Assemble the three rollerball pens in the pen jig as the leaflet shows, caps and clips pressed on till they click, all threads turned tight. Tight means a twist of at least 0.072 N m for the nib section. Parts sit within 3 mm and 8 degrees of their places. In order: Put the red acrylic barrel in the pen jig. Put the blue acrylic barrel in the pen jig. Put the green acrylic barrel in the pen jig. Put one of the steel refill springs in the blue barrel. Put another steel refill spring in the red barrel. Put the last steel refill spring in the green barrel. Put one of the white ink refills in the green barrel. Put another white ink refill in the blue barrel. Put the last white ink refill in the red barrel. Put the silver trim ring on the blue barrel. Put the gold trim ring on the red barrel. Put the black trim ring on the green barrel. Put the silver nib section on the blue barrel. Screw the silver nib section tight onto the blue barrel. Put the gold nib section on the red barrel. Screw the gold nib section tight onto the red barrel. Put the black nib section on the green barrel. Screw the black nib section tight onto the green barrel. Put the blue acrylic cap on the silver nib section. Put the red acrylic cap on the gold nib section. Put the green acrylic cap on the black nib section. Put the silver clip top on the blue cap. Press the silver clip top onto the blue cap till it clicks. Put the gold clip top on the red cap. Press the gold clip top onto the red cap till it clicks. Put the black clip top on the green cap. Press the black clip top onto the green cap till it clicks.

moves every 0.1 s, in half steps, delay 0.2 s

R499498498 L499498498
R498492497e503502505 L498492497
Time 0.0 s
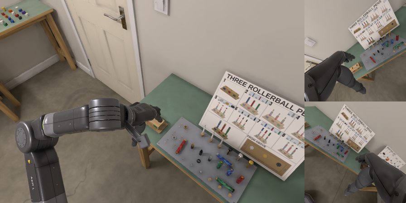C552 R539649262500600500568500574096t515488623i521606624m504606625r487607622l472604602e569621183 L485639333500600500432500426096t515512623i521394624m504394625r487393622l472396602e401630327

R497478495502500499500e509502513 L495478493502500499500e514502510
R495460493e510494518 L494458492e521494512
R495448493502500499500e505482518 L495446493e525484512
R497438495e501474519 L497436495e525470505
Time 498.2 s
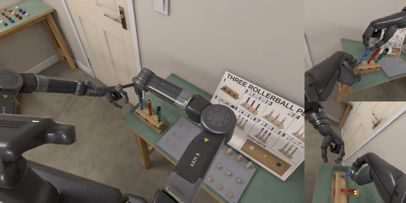C552 R472679405500600500472500596011t515533624i524559625m507560625r490541558l478541553e536624327 L450695404561557445433501426030t515475625i524431626m506431626r490460566l479461559e359621372

R499498498500546500500e479480512
R499498498500560500500
R499498498502560499500r500501499
R502498499502542499500t501509498l500500499
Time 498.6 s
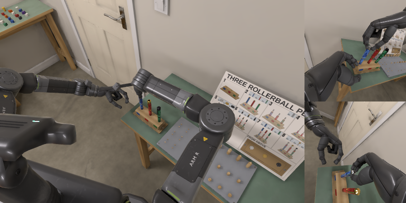C552 R472679405500600499485501599011t515533624i524559625m507560625r490542557l478542552e535623328 L450695404561557445433501426030t515475625i524431626m506431626r490460566l479461559e359621372

hold
R503498498500504500500
hold
hold
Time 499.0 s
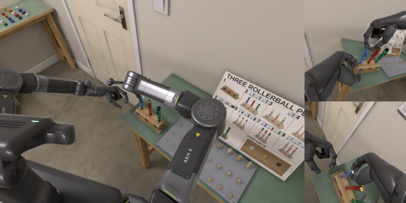C552 R472679405500600500514500599010t515534624i524559625m507560625r490543556l478542551e530621330 L449695404561557445433501426030t515475625i524431626m506431626r490460566l479461559e359621372

hold
R499498498500502500500t501506498m499497499
R501498497500504500500t500502500i500499500m500499500
R501498497500502500500t500499500i500501500m500501500
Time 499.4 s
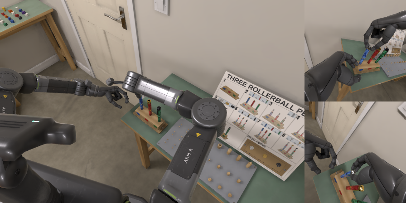C552 R472679405500600500514500599010t515534624i524559626m507560625r490543556l478542551e530621330 L449695404561557445433501426030t515475625i524431626m506431626r490460566l479461559e359621372

R501496497500498500500t500499500i500502500m501501500
R501486497t500498500i500502500m500502500
R503470498500498500500t500498500i500503500m500503500
R505452494500498500500t500495500i500506500m500506500r500499501l500499501
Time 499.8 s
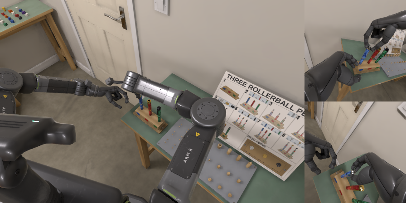C552 R472679405500600500515500599013t515532625i524560626m507561625r490543556l478542551e530620331 L449695404561557445433501426030t515475625i524431626m506431626r490460566l479461559e359621372

R507442485500496500500t500490500i500511500m500511500r500498504l500500503
R518442466500490500500t500489500i500511500m500510500r500499504l500499504e528468474
R530450448500484500500r500498504l501499503
R540458434500480500500r500499505l501498504
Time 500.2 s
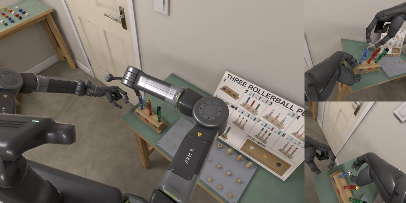C552 R473672404500600500513500599025t515527625i524567626m507568625r490542558l477541552e531617329 L449695404561557445433501426030t515475625i524431626m506431626r490460566l479461559e359621372

R542462430500480500500r500499505l501499504
R540464431500480500500r500501503l501499504
R538466435500480500500r500500502
R530474448498484501500
